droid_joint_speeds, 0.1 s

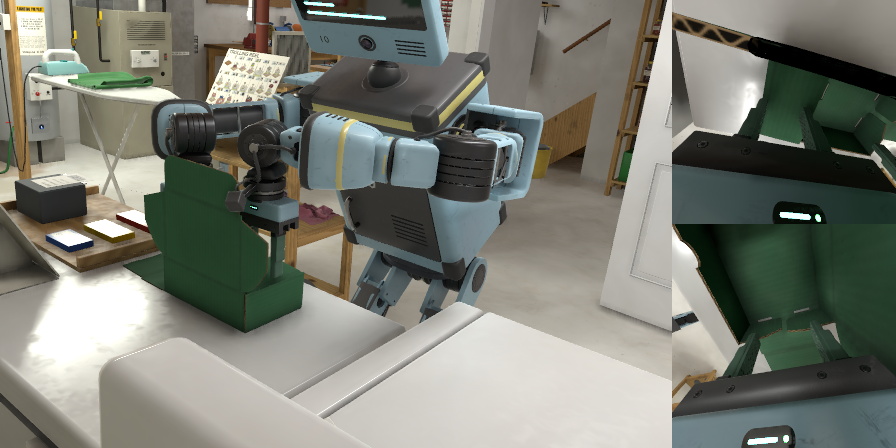R joints 114 24 -79 89 86 -98 -25, 543 -96 77, 1 1 -100, 100 -1 1, 71. L joints 125 22 -92 87 96 -92 67, 538 88 92, -1 3 -100, 3 -100 -3, 46. Torso joints 384. Base. Camera 1234 807 517, -73 -60 -33, -65 76 7

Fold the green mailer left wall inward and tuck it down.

[0.00, -0.01, 0.00, 0.00, 0.00, 0.00, 0.00, 0.35, -0.10, 0.31, 0.11, 0.19, 0.01, 0.18, -0.09, 0.46, 0.000, 0.000, 0.000, 0.00]
